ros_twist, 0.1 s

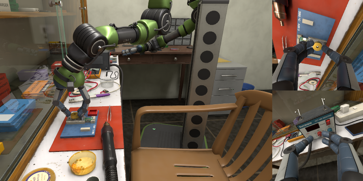R 379 -98 102, 92 30 -26, 24 -94 -25, 22, tips 0 -20 146, 12 19 146, -12 19 146. L 334 647 50, -1 -1 -100, 89 46 -1, 19, tips 0 19 145, 12 -18 146, -12 -17 146. Base. Camera 23 1133 348, 20 -90 -38, -98 -22 2

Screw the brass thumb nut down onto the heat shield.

right_twist: {linear: {x: 0.000, y: 0.000, z: 0.000}, angular: {x: 0.00, y: 0.00, z: 0.00}}
right_gripper: {position: 0.022}
right_thumb: {thumb_x: 0.000, thumb_y: 0.000, thumb_z: 0.000}
right_index: {index_x: 0.000, index_y: 0.000, index_z: 0.000}
right_middle: {middle_x: 0.000, middle_y: 0.000, middle_z: 0.000}
left_twist: {linear: {x: 0.003, y: 0.000, z: -0.002}, angular: {x: 0.03, y: -0.03, z: 0.15}}
left_gripper: {position: 0.016}
left_thumb: {thumb_x: 0.000, thumb_y: -0.027, thumb_z: -0.008}
left_index: {index_x: 0.000, index_y: 0.010, index_z: -0.009}
left_middle: {middle_x: 0.000, middle_y: 0.017, middle_z: -0.003}
cmd_vel: {linear: {x: 0.000, y: 0.000}, angular: {z: 0.00}}
